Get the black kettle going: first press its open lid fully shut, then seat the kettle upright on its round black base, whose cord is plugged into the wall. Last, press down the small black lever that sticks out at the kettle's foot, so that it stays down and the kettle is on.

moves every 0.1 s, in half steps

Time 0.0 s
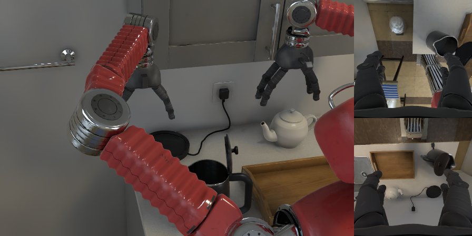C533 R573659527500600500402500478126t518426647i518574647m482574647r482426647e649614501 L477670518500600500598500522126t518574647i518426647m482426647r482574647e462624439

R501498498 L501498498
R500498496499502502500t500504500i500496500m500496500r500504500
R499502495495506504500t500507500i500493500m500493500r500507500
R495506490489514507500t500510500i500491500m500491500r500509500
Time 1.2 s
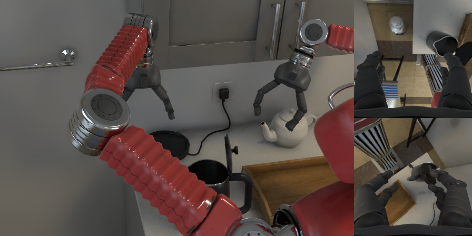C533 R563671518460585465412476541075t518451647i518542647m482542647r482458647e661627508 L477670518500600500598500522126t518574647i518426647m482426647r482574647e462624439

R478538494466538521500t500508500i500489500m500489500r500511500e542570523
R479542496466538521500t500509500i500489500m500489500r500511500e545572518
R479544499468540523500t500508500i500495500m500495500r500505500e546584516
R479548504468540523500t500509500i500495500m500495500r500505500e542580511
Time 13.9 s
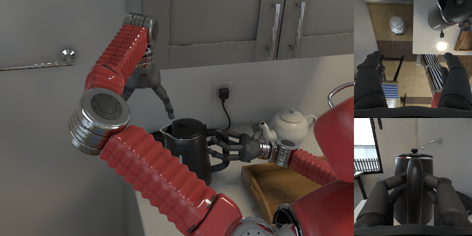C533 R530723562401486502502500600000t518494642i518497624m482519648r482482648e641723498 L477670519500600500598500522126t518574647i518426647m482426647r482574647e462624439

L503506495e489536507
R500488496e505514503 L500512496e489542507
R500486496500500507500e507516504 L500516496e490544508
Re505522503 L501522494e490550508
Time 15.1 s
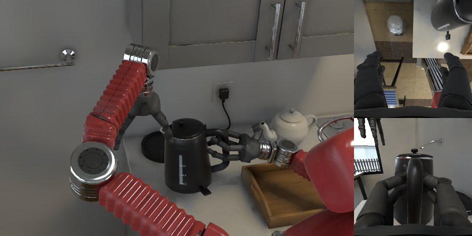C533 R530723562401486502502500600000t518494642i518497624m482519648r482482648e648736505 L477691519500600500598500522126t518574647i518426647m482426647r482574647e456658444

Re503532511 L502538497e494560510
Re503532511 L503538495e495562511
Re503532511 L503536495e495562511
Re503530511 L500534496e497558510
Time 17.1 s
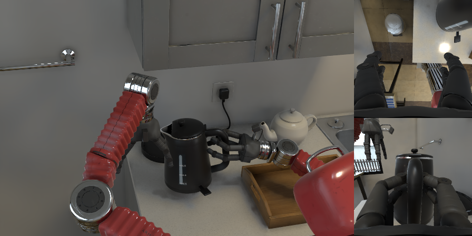C533 R530723562401486502502500600000t518494642i518497624m482519648r482482648e653747513 L477710519500600500598500522126t518574647i518426647m482426647r482574647e454687449

R498488499503504507500e491514492
R494488506504510509500e489516491
R490486513507518511500e486518492
R483484525508526510500e481512493
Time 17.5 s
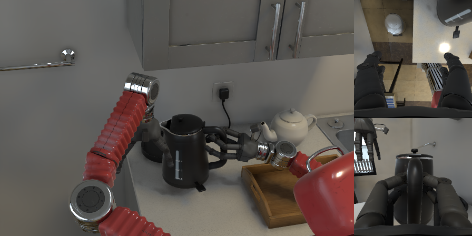C533 R528723565402483512512497599000t518494642i518497624m482519648r482482648e652748513 L477710519500600500598500522126t518574647i518426647m482426647r482574647e454687449

R474482536505530508500e474500501
R467482543501534505500e466488505
R463484545501534505500e462478509
R462486547501534505500e458466512
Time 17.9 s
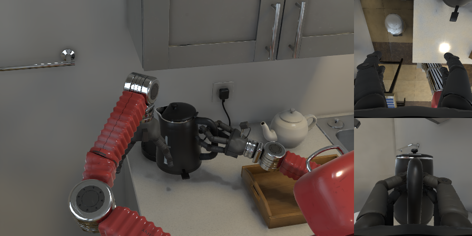C533 R521721577408482535536496593000t518494642i518497624m482519648r482482648e648743515 L477710519500600500598500522126t518574647i518426647m482426647r482574647e454686449

R459490548501536505500e448462513
R457494551501538505500e437458511
R449490560506544509500e415454505
R442478568509546512500e390464492
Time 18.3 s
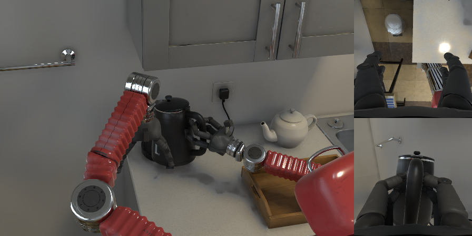C533 R512723590420483558559496580000t518494643i518498625m482518647r482481649e636733518 L478710519500600500598500522126t518574647i518426647m482426647r482574647e454687449

R448484551506536509500t500520487e391494476
R462506543502532504500e403506467
R473502537502528504500m500497501r500498502e410500464
R479498527502520504500t500520487m500498501e426496467
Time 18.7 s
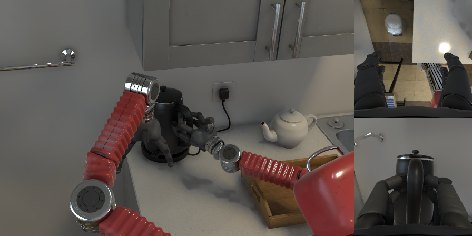C533 R505725600433483573574497567000t518494643i518498625m482519647r482482649e614731513 L477710519500600500598500522126t518574647i518426647m482426647r482574647e454687449

R486492512502512504500e450494474
R496490502505506503500e474498484
R504488498e492500493
R504490493505502503500e502502497
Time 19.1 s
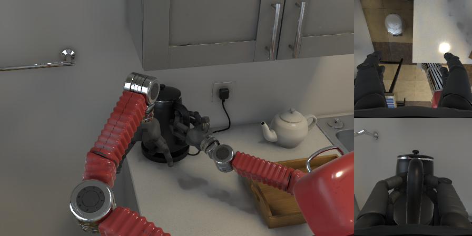C533 R503725603438483576578497563000t518494643i518498625m482519647r482482649e606729509 L477710519500600500598500522126t518574647i518426647m482426647r482574647e454687449

R502490492e504504498 L501496494
R502488492506500501500e504504498
Re504502498
hold
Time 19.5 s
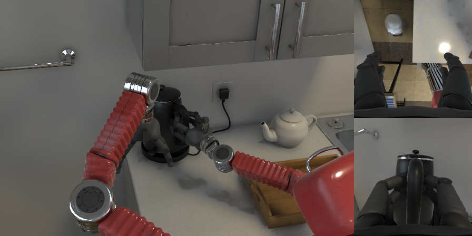C533 R503725602437483576578496563000t518494643i518498625m482519647r482482649e606729509 L477710519500600500598500522126t518574647i518426647m482426647r482574647e454687448

R504488493507500504500
hold
R504490493508500502500
R503496495509500501500
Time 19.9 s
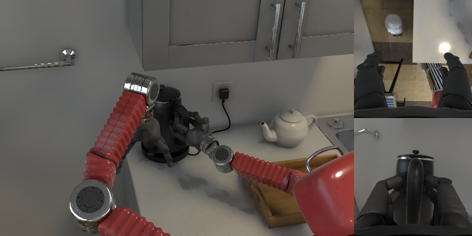C533 R502726603437482576577495563000t518494643i518498625m482519647r482482649e606729509 L477710519500600500598500522126t518574647i518426647m482426647r482574647e454687448

R500502496510500499500
R500504496
R504504493504502500500
R507502488499502502500
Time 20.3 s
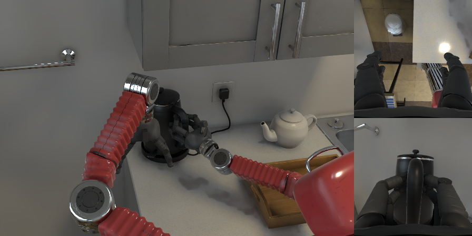C533 R502729603437483576578492563000t518494643i518498624m482519647r482481649e604730508 L477710519500600500598500522126t518574647i518426647m482426647r482574647e454687448

R510502487496500502500
R509502489493498500500
R507500488491498499500r500500501
R508500486489498498500r500502500
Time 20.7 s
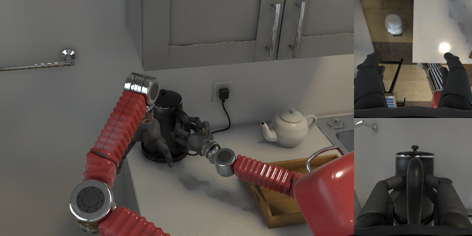C533 R504731601437488577577496563000t518495642i518497622m482519648r482480650e608732510 L477710519500600500598500522126t518574647i518426647m482426647r482574647e454687448

R507500488489498498500t500520487i500489491
R505498489491500499500i500488491
R502496492496500500500t500519487r500500501
Rt500519487i500488492r500501501
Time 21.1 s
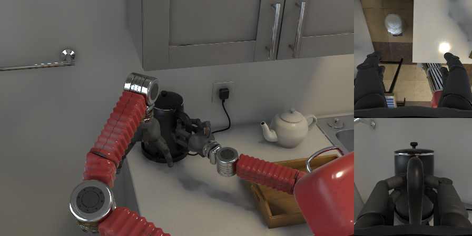C533 R504732600437493577577499563000t518496641i518497621m482518648r482481650e612732511 L477710519500600500598500522126t518574647i518426647m482426647r482574647e454687448

Rr500502500
hold
Rt500515491i500491497m500502500r500498500
Rt500482505i500495501m500509500r500491500
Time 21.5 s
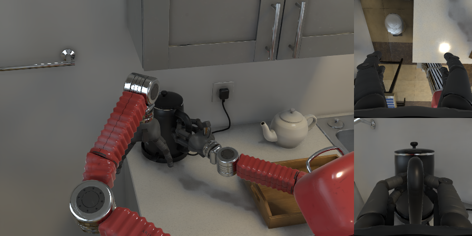C533 R504732600436493577577499564000t518496642i518497621m482519648r482481650e612732511 L477710519500600500598500522126t518574647i518426647m482426647r482574647e454687448

Ri500508507
Rt500482505i500509507m500510501r500490501
R500500496495500497500t500483502i500509507m500510500r500489500
Rt500485500i500510506r500492500
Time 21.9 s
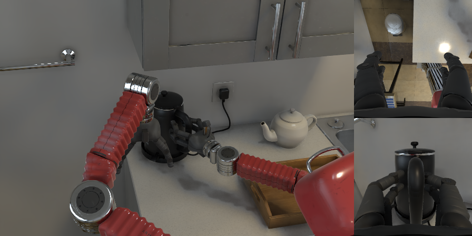C533 R504732600436494577577499564013t518475647i518504628m482530649r482470651e612731512 L477710518500600500598500522126t518574647i518426647m482426647r482574647e454687448

R503500499i500510505m500505499r500495498
Rt500495500i500511505m500503499r500496498
Ri500511505m500502499r500496498
Ri500509504m500501499r500498498
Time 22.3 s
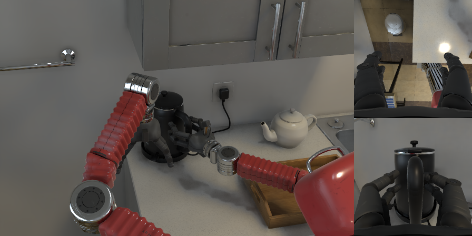C533 R505733600436495577577499564036t518464647i518516635m482535648r482464649e612731512 L477710518500600500598500522126t518574647i518426647m482426647r482574647e454687449

Ri500507504m500501499r500500498
Ri500505503
Ri500504503
Ri500504503
Ri500504503
Ri500504503
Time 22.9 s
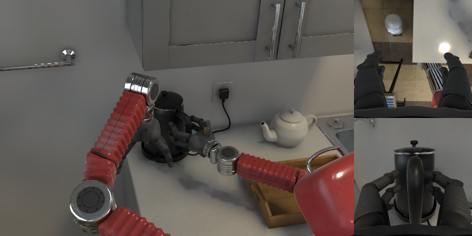C533 R505733600436495577577499564047t518464647i518527642m482536647r482464647e612731512 L477710518500600500598500522126t518574647i518426647m482426647r482574647e454687449

Ri500504503
Ri500505503
R501496498i500505502
Ri500505502
hold
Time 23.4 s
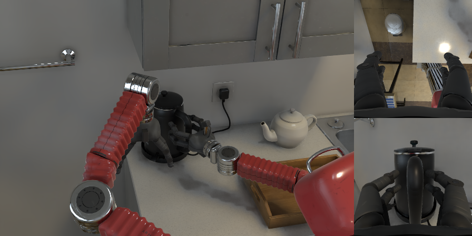C533 R505733600436495577577499564054t518464647i518534646m482536647r482464647e612731512 L477710518500600500598500522126t518574647i518426647m482426647r482574647e454687449

R505496496 L500498500502500501500t500498500i500502500m500502500r500498500
R511494490 L501502510506500501500t500494500i500506500m500506500r500494500e499494495
R519494481 L501508522512500503500t500491500i500509500m500509500r500491500e499492495
R531496468 L502516536520500505500t500490500i500510500m500510500r500490500e496496491
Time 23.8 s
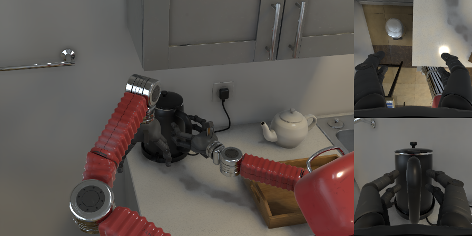C533 R508732597436495577577499564055t518464647i518535646m482536647r482464647e616731513 L477712522498600506598500522116t518566647i518434647m482434647r482566647e454686448

R542498458498500499500 L503524549529500506500t500491500i500510500m500510500r500490500
R547496454 L504528556531500507500t500493500i500510500m500510500r500490500
R548492452 L501530557531500507500t500494500i500510500m500510500r500490500
R549488455 L501530557534500506500t500495500i500511500m500511500r500489500
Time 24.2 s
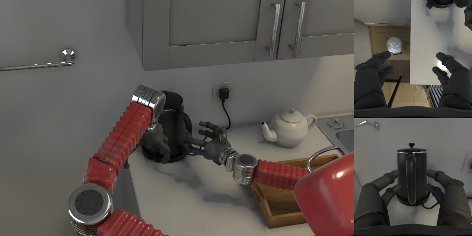C533 R516732589436497577577499564055t518464647i518535646m482536647r482464647e632734517 L477717534494597525598500522096t518557647i518445647m482445647r482555647e453689447

R549482457502502504500 L502528555534500506500t500494500i500511500m500511500r500489500
R552472464506504506500 L501528557533500508500t500493500i500511500m500511500r500489500
R553462474509508508500 L502528558533500508500t500492500i500511500m500511500r500489500
R555456479511510509500 L502528558531500507500t500492500i500505500m500505500r500495500
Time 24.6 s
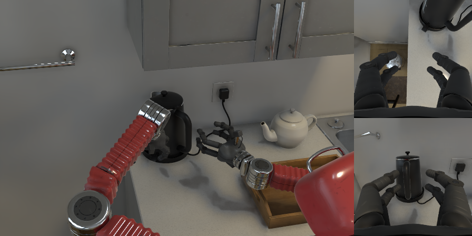C533 R529726581440490579580500560055t518464647i518535646m482536647r482464647e644737518 L478725549488586550598500522072t518547647i518460647m482460647r482540647e452694447

R550458479511508509500 L501530557534500506500t500492500i500505500m500505500r500495500
R537468485510506506500 L502532558534500506500t500491500i500504500m500504500r500496500
R524478491507504504500 L501532559533500508500t500501500i500502500m500502500r500498500
R510488495 L498534562531500507500t500494499i500513498m500513498r500487498
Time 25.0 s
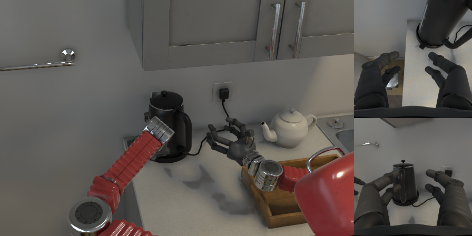C533 R537720578444483581582500557055t518464647i518535646m482536647r482464647e650738517 L478732563484571569597500522062t518541647i518463647m482463647r482537647e452701449

L496538565529500506500t500498500i500501500m500501500r500499500
L493536561525500506500t500495500
L491534558520500505500
L489532552514500504500e517522526
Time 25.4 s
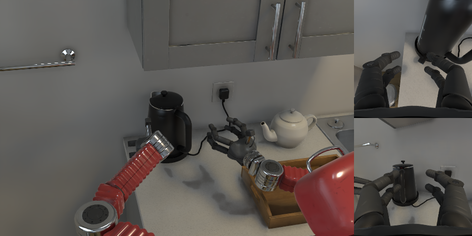C533 R537720578444483581582500557055t518464647i518535646m482536647r482464647e650738517 L476740577482558579598500522055t518536647i518465647m482465647r482535647e454708454

L490530548512500503500e516518524
L490528543512500503500
L491526541511500502500
L492518533
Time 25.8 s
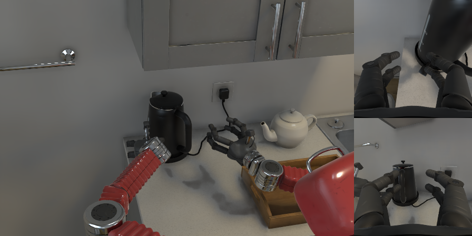C533 R537720578444483581582500557055t518464647i518535646m482536647r482464647e650738517 L474747587481552584598500522056t518536647i518464647m482464647r482536647e458713459

L496512521504500500500
L498504508
L500500500502500501500
hold
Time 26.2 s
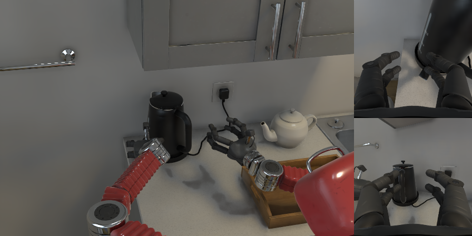C533 R537720578444483581582500557055t518464647i518535646m482536647r482464647e650738517 L473748589481550584598500522056t518536647i518464647m482464647r482536647e460715461

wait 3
L499494497
L499492497
hold
hold
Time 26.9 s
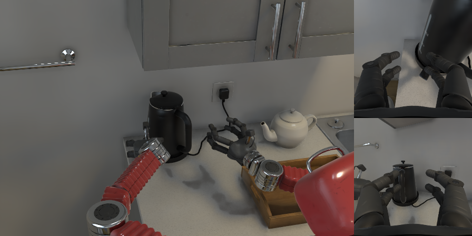C533 R537720578444483581582500557055t518464647i518535646m482536647r482464647e650738517 L473747589481550584598500522056t518536647i518464647m482464647r482536647e460715461

L501498498
L501506498
L501514498
L501520498
